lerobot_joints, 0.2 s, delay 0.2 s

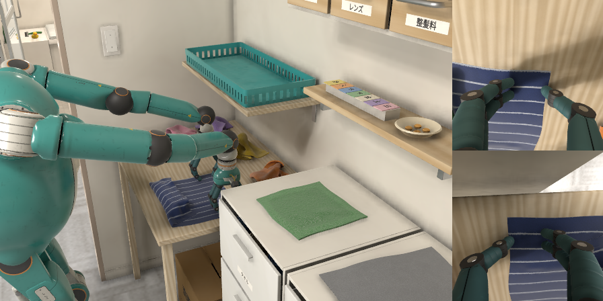R joints 78 22 -75 39 83 -76 -148, 585 -130 18, -3 0 -100, -100 0 3, 44, tips 0 -31 146, 12 29 147, -12 30 147. L joints 85 5 -96 6 -70 74 17, 598 103 18, -3 0 -100, 100 1 -3, 43, tips 0 31 146, 12 -30 147, -12 -30 147. Torso joints 485. Base. Camera 87 -1371 868, 34 84 -43, 92 -39 -3
{"right_j1.pos": 78.5, "right_j2.pos": 22.4, "right_j3.pos": -75.0, "right_j4.pos": 39.2, "right_j5.pos": 83.2, "right_j6.pos": -75.6, "right_j7.pos": -148.1, "right_grip.pos": 35, "right_thumb_x.pos": 0.0, "right_thumb_y.pos": -30.9, "right_thumb_z.pos": 145.9, "right_index_x.pos": 11.5, "right_index_y.pos": 29.4, "right_index_z.pos": 147.0, "right_middle_x.pos": -11.5, "right_middle_y.pos": 30.2, "right_middle_z.pos": 146.9, "left_j1.pos": 84.5, "left_j2.pos": 5.5, "left_j3.pos": -96.3, "left_j4.pos": 6.4, "left_j5.pos": -70.1, "left_j6.pos": 73.5, "left_j7.pos": 16.7, "left_grip.pos": 34, "left_thumb_x.pos": 0.0, "left_thumb_y.pos": 30.8, "left_thumb_z.pos": 145.6, "left_index_x.pos": 11.5, "left_index_y.pos": -29.8, "left_index_z.pos": 146.6, "left_middle_x.pos": -11.5, "left_middle_y.pos": -29.5, "left_middle_z.pos": 146.6, "t1.pos": 484.6, "forward.pos": 0.0, "left.pos": 0.0, "turn_left.pos": 0.0}

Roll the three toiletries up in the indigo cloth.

{"right_j1.pos": 78.4, "right_j2.pos": 22.2, "right_j3.pos": -75.0, "right_j4.pos": 38.7, "right_j5.pos": 83.2, "right_j6.pos": -75.4, "right_j7.pos": -148.4, "right_grip.pos": 34, "right_thumb_x.pos": 0.0, "right_thumb_y.pos": -31.0, "right_thumb_z.pos": 145.9, "right_index_x.pos": 11.5, "right_index_y.pos": 29.5, "right_index_z.pos": 146.9, "right_middle_x.pos": -11.5, "right_middle_y.pos": 30.3, "right_middle_z.pos": 146.9, "left_j1.pos": 84.3, "left_j2.pos": 7.2, "left_j3.pos": -94.5, "left_j4.pos": 10.1, "left_j5.pos": -72.7, "left_j6.pos": 72.9, "left_j7.pos": 18.6, "left_grip.pos": 34, "left_thumb_x.pos": 0.0, "left_thumb_y.pos": 30.5, "left_thumb_z.pos": 145.7, "left_index_x.pos": 11.5, "left_index_y.pos": -29.6, "left_index_z.pos": 146.6, "left_middle_x.pos": -11.5, "left_middle_y.pos": -29.3, "left_middle_z.pos": 146.6, "t1.pos": 484.6, "forward.pos": 0.0, "left.pos": 0.2, "turn_left.pos": 0.0}
